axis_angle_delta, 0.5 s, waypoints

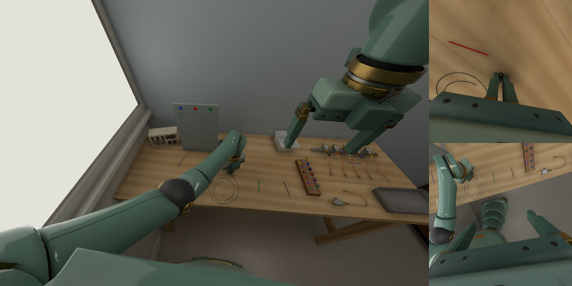R 345 -175 408, 0 0 -100, 0 -100 0, 110. L 505 -18 12, 0 0 -100, 53 -85 0, 10. Camera 128 10 621, 67 9 -74, 13 -99 0

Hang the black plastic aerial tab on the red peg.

right position: 0.0 0.0 0.0
left position: 0.0 0.0 1.2; gripper: 0.0
